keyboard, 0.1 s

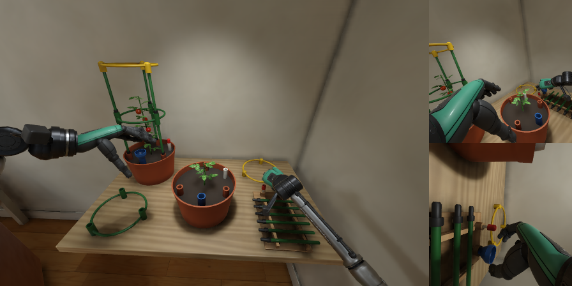R 278 484 494, 61 69 38, -53 0 85, 60, tips 15 10 124, 24 85 125, 6 85 125, -10 40 66, -22 39 60. L -201 238 352, 58 79 17, -34 43 -84, 96, tips 15 9 124, 21 -102 125, 4 -103 125, -12 -103 122, -27 -98 105. Base. Head -4 19. Camera 575, 1 49 87, 100 -1 0

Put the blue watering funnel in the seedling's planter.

R> z3 L> a13 f6 w8 i4 e1 j2
